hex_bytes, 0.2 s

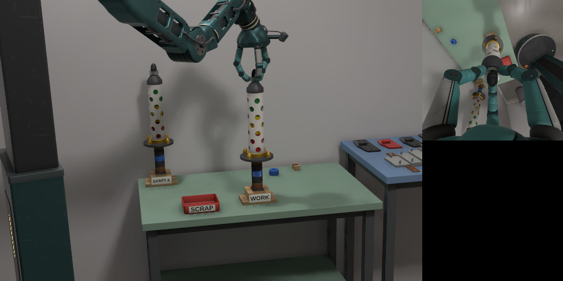R 116 326 1908, 0 100 0, -73 0 -69, 26, tips 0 -22 152, 18 11 152, -18 10 152. Base. Camera 721, -1 26 96, 100 4 0

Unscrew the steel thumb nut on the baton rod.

8028017FA7F07F1AE9CBB8007D27FF81B8158057E5815805800800800
